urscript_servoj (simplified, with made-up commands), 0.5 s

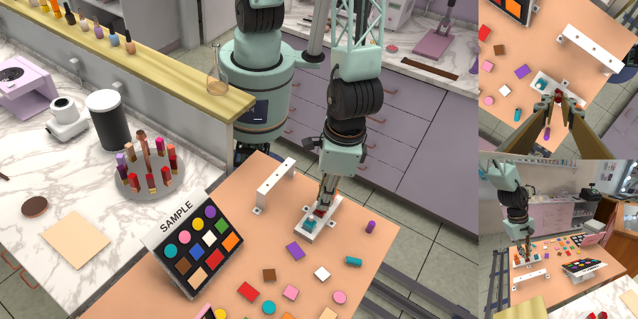R joints -24 35 122 0 23 116, 611 253 83, 0 0 -100, -100 5 0, 18. Torso joints 149. Base. Camera 1231 106 854, -68 -9 -72, -15 99 1
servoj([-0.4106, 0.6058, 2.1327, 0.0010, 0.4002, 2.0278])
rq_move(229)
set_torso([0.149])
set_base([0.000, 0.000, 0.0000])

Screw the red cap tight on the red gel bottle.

servoj([-0.4106, 0.6088, 2.1329, -0.0054, 0.3987, 2.8337])
rq_move(234)
